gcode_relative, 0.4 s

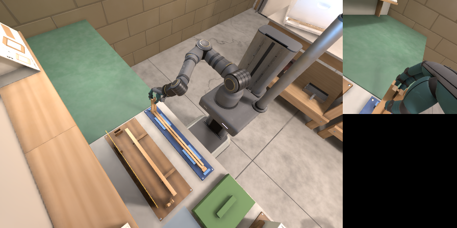R 414 -245 142, 34 -4 -94, -1 -100 3, 26, tips 13 20 104, 21 58 105, 5 58 105. Base. Camera 700 190 892, -36 -35 -87, -77 63 6

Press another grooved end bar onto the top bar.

G91 G1 X-0.2 Y0.7 Z9.2 A0.0 B0.0 C0.0 S28.4
M100 (thumb) -1.0 1.6 0.1
M100 (index) -1.0 -0.5 0.0
